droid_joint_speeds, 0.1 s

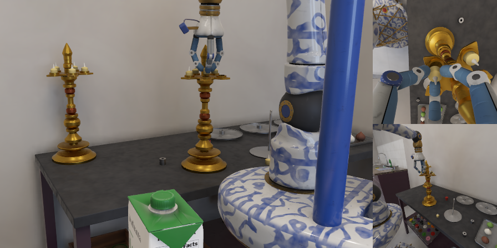R joints 26 0 8 101 -1 76 27, 419 -119 329, 6 -3 -100, 71 -70 6, 18, tips 0 -17 146, 15 9 146, -15 8 146. Torso joints 448. Base. Camera -281 827 443, 62 -75 -24, -77 -64 0

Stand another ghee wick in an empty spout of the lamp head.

[0.01, 0.13, -0.02, -0.16, 0.08, 0.17, -0.05, 0.98, 0.000, 0.000, 0.000, 0.000, 0.000, 0.000, 0.000, 0.000, 0.000, 0.000, 0.000, 0.000, 0.00]
